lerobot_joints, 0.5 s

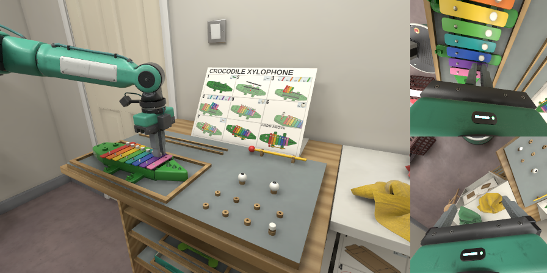R joints 102 37 -86 99 -79 99 -110, 577 -154 281, 0 0 -100, 10 100 0, 110. L joints 89 78 -102 116 84 -78 -35, 473 429 67, 1 0 -100, 96 29 1, 10. Torso joints 639. Base. Camera 197 -109 336, 60 72 -36, 76 -65 -4
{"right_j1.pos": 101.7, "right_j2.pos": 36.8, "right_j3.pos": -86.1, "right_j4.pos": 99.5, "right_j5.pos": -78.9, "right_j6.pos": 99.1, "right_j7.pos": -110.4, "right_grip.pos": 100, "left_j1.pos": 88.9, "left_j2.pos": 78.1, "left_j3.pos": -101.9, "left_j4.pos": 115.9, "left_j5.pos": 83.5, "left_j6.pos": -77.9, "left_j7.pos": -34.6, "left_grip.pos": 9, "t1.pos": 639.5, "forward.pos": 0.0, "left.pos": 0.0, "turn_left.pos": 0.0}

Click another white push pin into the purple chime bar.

{"right_j1.pos": 101.8, "right_j2.pos": 36.8, "right_j3.pos": -86.0, "right_j4.pos": 99.6, "right_j5.pos": -78.8, "right_j6.pos": 99.2, "right_j7.pos": -110.4, "right_grip.pos": 100, "left_j1.pos": 88.8, "left_j2.pos": 78.3, "left_j3.pos": -101.7, "left_j4.pos": 116.2, "left_j5.pos": 83.6, "left_j6.pos": -78.2, "left_j7.pos": -34.0, "left_grip.pos": 23, "t1.pos": 639.1, "forward.pos": 0.0, "left.pos": 0.0, "turn_left.pos": 0.0}
